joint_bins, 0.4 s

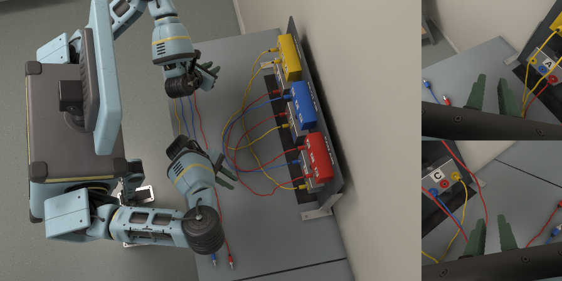R joints 131 24 -118 130 56 -105 -39, 467 -182 156, 66 -46 -59, -58 -81 -1, 21. L joints 142 26 -119 126 67 -103 -43, 483 213 213, 59 56 -59, 68 -73 -1, 21. Torso joints 444. Base. Camera 375 -564 1553, 3 36 -93, 98 -18 -3

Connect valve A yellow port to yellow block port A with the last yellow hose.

139 106 105 137 183 125 206 48 121 135 99 148 146 117 193 49 130 128 128 128
